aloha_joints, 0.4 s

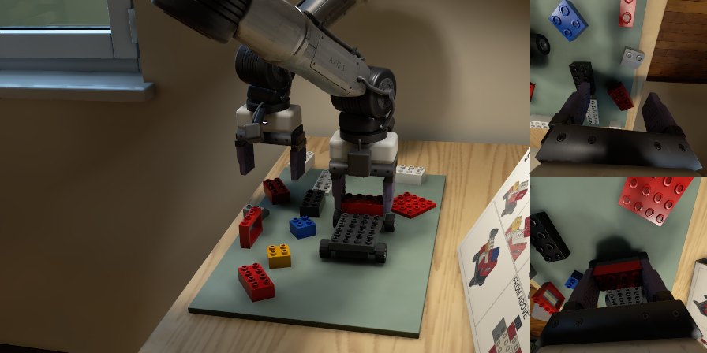R joints 67 5 -117 73 74 -58 -24, 465 17 60, 0 -1 -100, 98 20 0, 63. L joints 66 17 -122 110 51 -65 23, 297 39 82, 0 0 -100, -100 -7 0, 80. Torso joints 497. Base. Camera 842 -959 537, -45 81 -38, 88 47 -6
[1.144, 0.303, -2.132, 1.922, 0.885, -1.137, 0.397, 0.85, 1.173, 0.085, -2.042, 1.266, 1.290, -1.004, -0.412, 0.67, 0.497, 0.000, 0.000, 0.000]

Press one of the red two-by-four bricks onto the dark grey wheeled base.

[1.145, 0.302, -2.131, 1.923, 0.886, -1.139, 0.398, 0.85, 1.171, 0.084, -2.039, 1.271, 1.279, -0.997, -0.402, 0.81, 0.497, 0.000, 0.000, 0.000]
